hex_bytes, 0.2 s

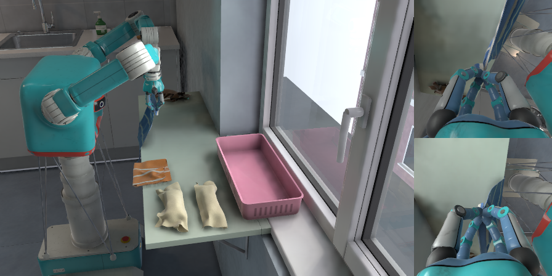R -216 610 1413, 0 100 -1, -82 0 57, 0, tips 0 -9 120, 7 0 119, 0 4 118, -6 0 119. L -246 570 1591, -2 100 0, -26 0 -97, 0, tips 0 3 121, 9 0 122, 0 -5 123, -6 0 124. Base. Camera 768, 0 47 88, 100 1 0

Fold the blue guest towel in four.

76A76786A800800800FFF8008008008008008008008008008008008008CE7B1860800800800FFF800800800800800800800800800800800800800800800
